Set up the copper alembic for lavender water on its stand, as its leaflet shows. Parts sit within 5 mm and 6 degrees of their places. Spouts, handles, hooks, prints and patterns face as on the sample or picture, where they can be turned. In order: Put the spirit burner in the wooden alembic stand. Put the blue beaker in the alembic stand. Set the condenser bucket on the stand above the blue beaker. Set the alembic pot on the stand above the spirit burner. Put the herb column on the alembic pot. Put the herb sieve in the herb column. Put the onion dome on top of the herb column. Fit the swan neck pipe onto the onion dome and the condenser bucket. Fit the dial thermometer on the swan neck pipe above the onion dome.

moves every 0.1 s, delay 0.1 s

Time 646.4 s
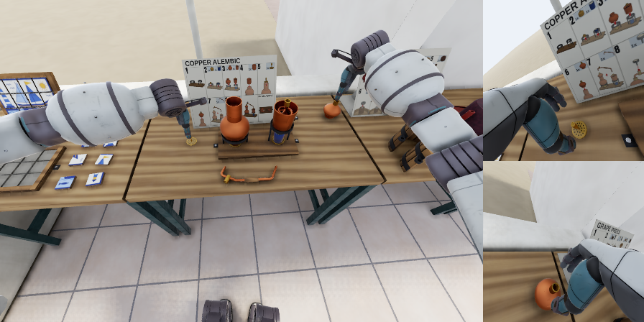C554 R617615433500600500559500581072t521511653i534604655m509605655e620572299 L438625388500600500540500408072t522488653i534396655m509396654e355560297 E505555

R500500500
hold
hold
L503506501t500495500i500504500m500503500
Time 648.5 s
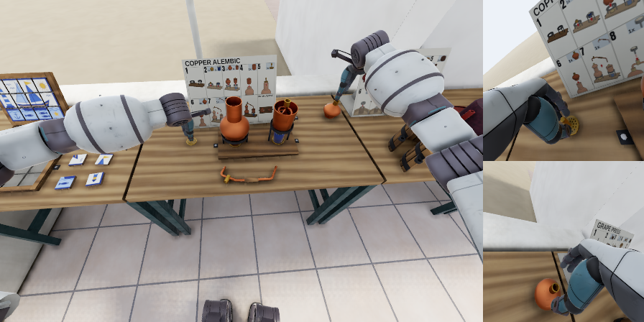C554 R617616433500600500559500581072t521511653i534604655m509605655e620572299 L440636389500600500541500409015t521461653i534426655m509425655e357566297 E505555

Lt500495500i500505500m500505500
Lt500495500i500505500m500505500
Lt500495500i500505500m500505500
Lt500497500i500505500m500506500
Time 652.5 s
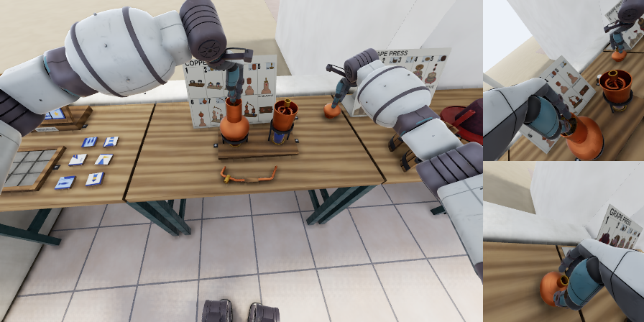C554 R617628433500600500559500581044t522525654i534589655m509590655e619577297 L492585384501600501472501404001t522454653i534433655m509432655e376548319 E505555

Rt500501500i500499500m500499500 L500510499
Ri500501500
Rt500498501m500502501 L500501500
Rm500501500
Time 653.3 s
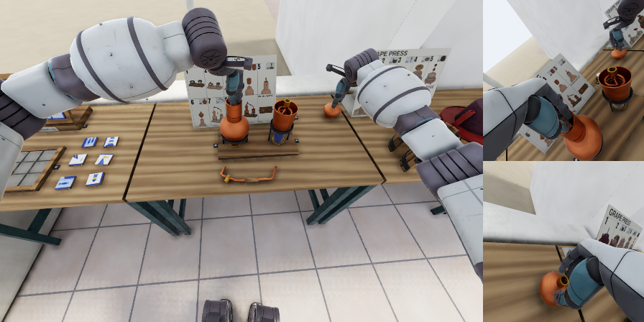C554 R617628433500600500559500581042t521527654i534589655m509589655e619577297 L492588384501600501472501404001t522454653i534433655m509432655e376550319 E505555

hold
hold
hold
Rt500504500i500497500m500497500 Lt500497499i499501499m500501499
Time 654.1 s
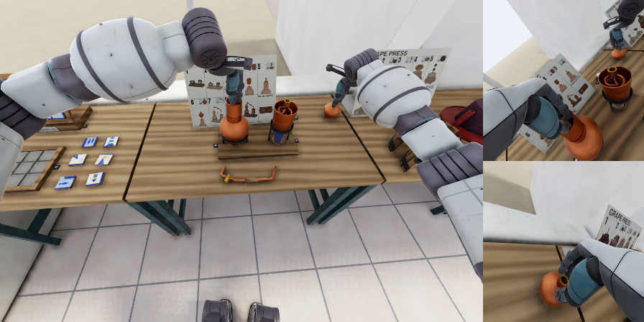C554 R617628433500600500559500581030t522533654i534584655m509584655e619577297 L492588384501600501472501404002t522455653i534433655m509432655e376550319 E505555

Rt500505500i500495500m500495500 Lt500502500i500498500
Rt500505500i500495500m500495500 Lt500504500i500496500m500496500
Rt500505500i500494500m500495500 Lt500505500i500496500m500496500
Rt500505500i500494500m500495500 Li500496501m500495501
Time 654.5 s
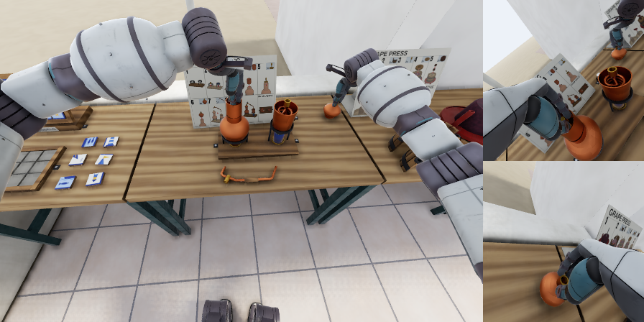C554 R617628433500600500559500581019t522538654i534578655m509578655e619577297 L492587384501600501472501404003t522455652i534432654m509431654e376550319 E505555

Rt499500500i500494500m500500499 Lt500506501i501496501
Rt500507498i499497499m500497499 Li501496501
Rt501514495i498495497m499494497 Lt499507502i501495501m501495502
Rt502516495m499493497 Lt499508502
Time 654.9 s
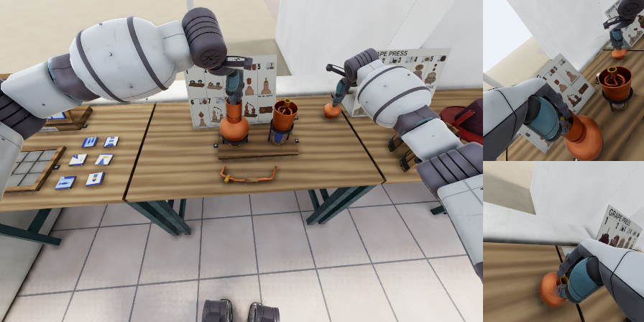C554 R617628433500600500559500581015t521540653i534575655m509577654e619577297 L492587384501600501472501404004t522455652i534431654m509430654e376550319 E505555

Rt502513496i499494498 Lt499509502i501495502
R500496500m500494498 L500497500
R499486500500499500500 L500489500t499510502i501495502m500495502
R493475498500497500500t501512496e507490500 L496478499m500495502
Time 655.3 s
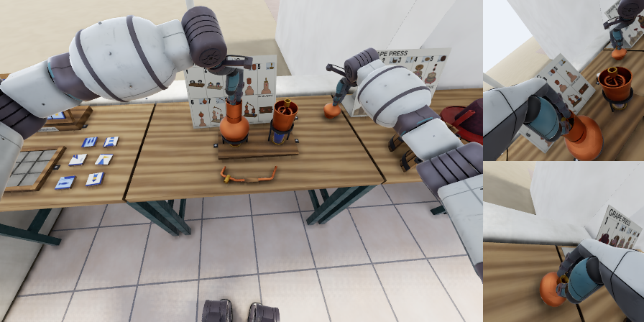C554 R617626433500600500558500581014t522541653i534575655m509577654e619576297 L492585384501600501472501404013t521461653i534428655m509427655e376549319 E505555

R481468492500494500500t501514496i499492498m500493498e511489497 L488468496t500502501
R469467486500491500500t501515495i498491497m500492497 L476465493t500495499i500500499m500501499
R459470483500490500500t501517495m500491497 L466466490t500493499i499501499m500503499e475481483
R455473482499489500500i498491497m499491496 L461470488t500494499i499501499e471482478
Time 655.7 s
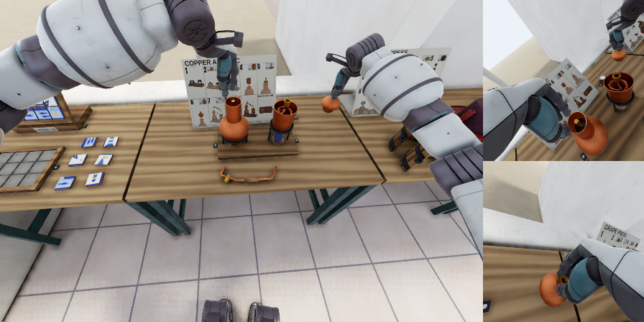C554 R605613428500600501549499587014t522541653i534575655m509576655e623573295 L483572381501600501472501404013t521460653i534427655m509426655e369542315 E505555

R454476481499489500500 L459471488499500501500
R455474482499489500500 L459471488i500501500
R456473482499489501500 L460471488
R456470483499490501500e500493504 L461472488
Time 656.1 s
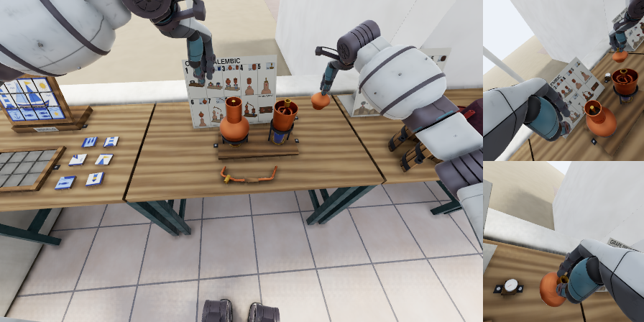C554 R588604422501600500536499593013t522541653i534575655m508576654e625573294 L468561377500600501472501404009t521457653i534427655m509427655e359538307 E505555

R457468483499490501500e499491506 L462473488e477486473
R458467483499489500500e497491507 L466476490
R459465484500489500500e495490508 L474482493
R460466484499489501500e493489510 L484490496
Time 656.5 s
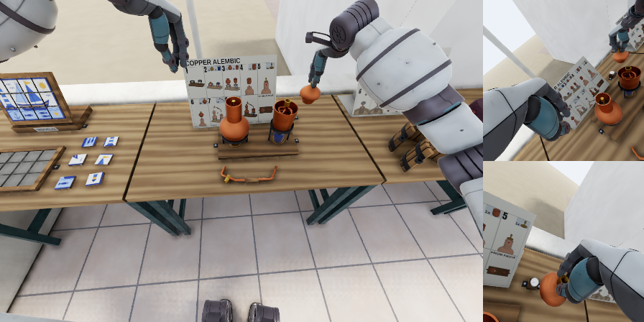C554 R568589414501600501519499598013t522541653i534575655m508576654e624569297 L452550372501600501472501404009t521457653i534428655m509427655e348532294 E505555

R461464485499489501500e492488512 L493494498
R461465485499489500500e490488513 L498498499
R460465485499490500500e489488514
R459466484500490501500e488487514
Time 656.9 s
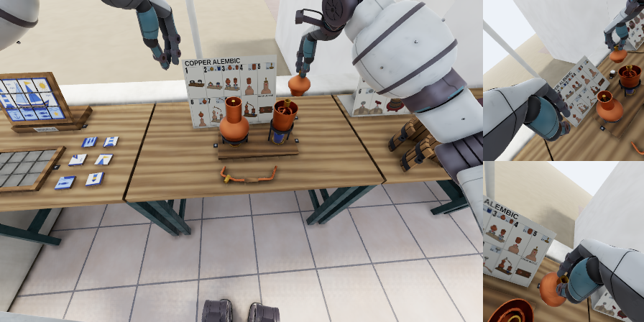C554 R551574407501600500504500600013t522541653i534575655m508576654e620564302 L450548371500600500472501404009t521457653i534428655m509427655e346531292 E505555

R458470482500489500500
R455473482499489500500
R454478482499490500500
R452483481500490500500
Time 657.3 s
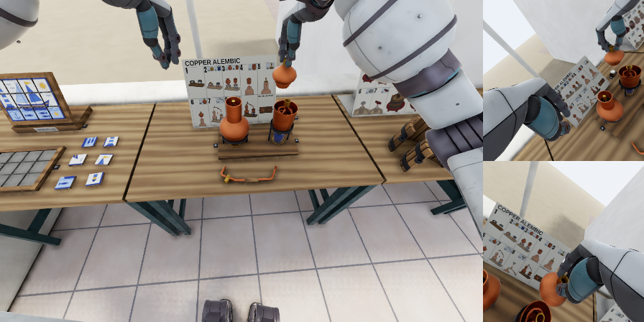C554 R532562400501600500488500599013t522541653i534575655m508576654e613560309 L450548371500600500472500404009t521457653i534428655m509427655e346531292 E505555

R451487480500489500500
R450492480499489501500e478496514
R450497480499489501500e477498513
R451501481500490500500e477501512
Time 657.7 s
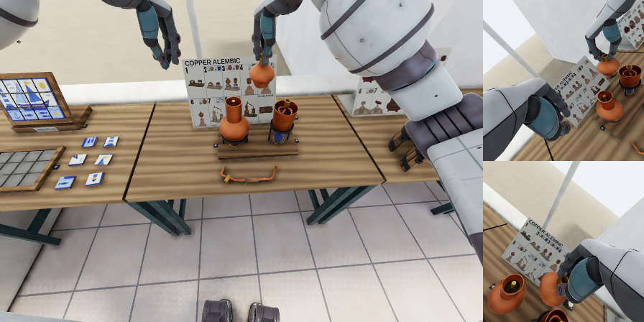C554 R511559391500600500473500596013t522541653i534575655m508576654e604559314 L450548371500600500472500404009t521457653i534428655m509427655e347531292 E505555

R454505482500491500500
R461506485500492500500
R471506488500493501500
R481505492500495501500 L500500500
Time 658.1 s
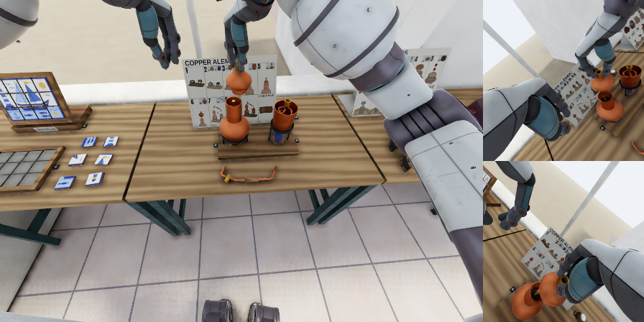C554 R495560385501600500462500593013t522541653i534575655m508576654e597560318 L450548371500600500472500404009t521457653i534428655m509427655e347531292 E505555

R490503496
R496501499t500517495m500492497
hold
hold
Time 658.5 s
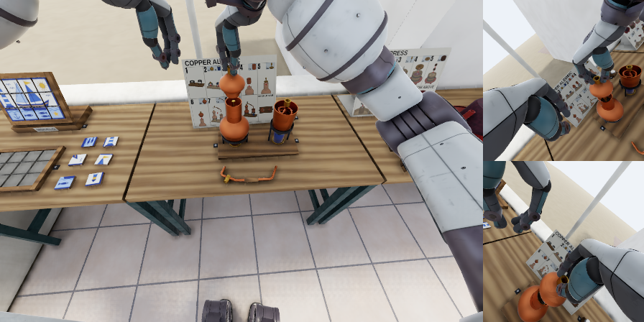C554 R491562384500600500459500591013t521542653i534575655m508576654e593561318 L450548371500600500472500404009t521457653i534428655m509427655e346531292 E505555

hold
R501505499 Lt500503500i500497500m500497500
R501511499 Lt500507500i500493500m500493500
R501515499 Lt500510500i500490500m500490499
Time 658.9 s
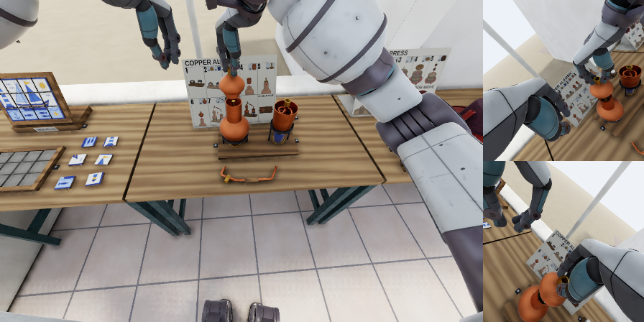C554 R491564384500600500459500591013t521542653i534575655m509576654e594563318 L450548371500600500472500404014t521459653i534425655m509424655e347531292 E505555

R501515499
R500514499 Lm500496500
R500513500
R500511500
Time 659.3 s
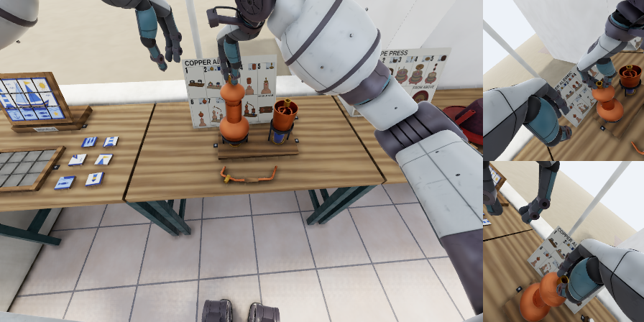C554 R491571383500600500459500591013t521542653i534575655m509576654e595567316 L450548371500600500472500404029t521467653i534417655m509417654e346531292 E505555

R500508500
R500504500
hold
hold
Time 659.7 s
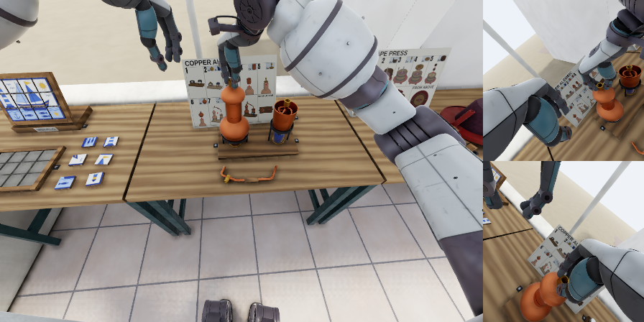C554 R491572384500600500459500591013t521541653i534575654m509576654e595568316 L450548371500600500472500404029t521467653i534417655m509417655e346531292 E505555

hold
hold
hold
L500500501
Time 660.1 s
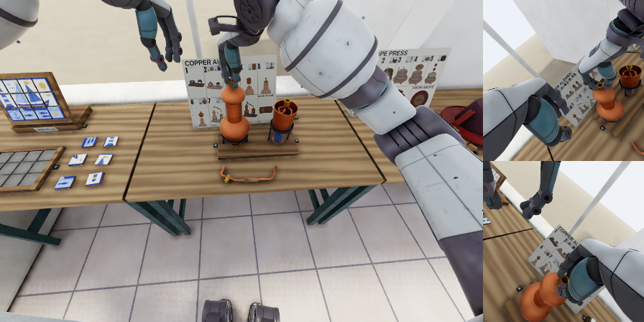C554 R491572384500600500459500591013t521541653i534575654m509576654e595568316 L450548371500600500472500404029t521467653i534417655m509417655e346531292 E505555

hold
hold
hold
hold
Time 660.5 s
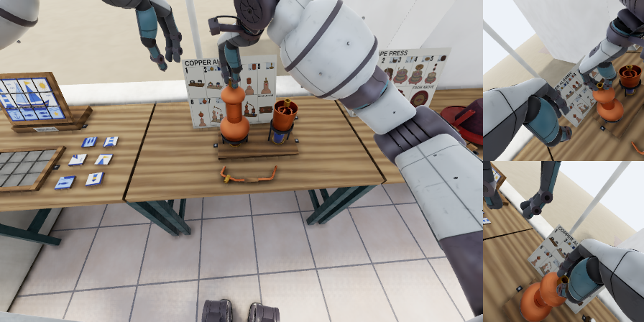C554 R491572384500600500459500591013t521541653i534575654m509576654e595568316 L450548372500600500472500404029t521467653i534417655m509417655e347531292 E505555

hold
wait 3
Rt503517495i498491497
hold
hold
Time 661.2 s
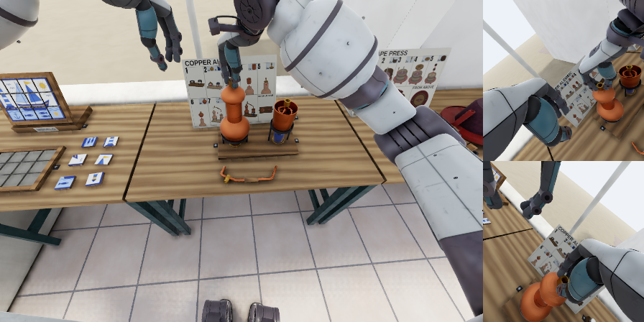C554 R491572384500600500459500591013t521541653i533575654m509576654e595568316 L450548371500600500472500404029t521467653i534417655m509417655e347531292 E505555

R500500501
hold
hold
hold
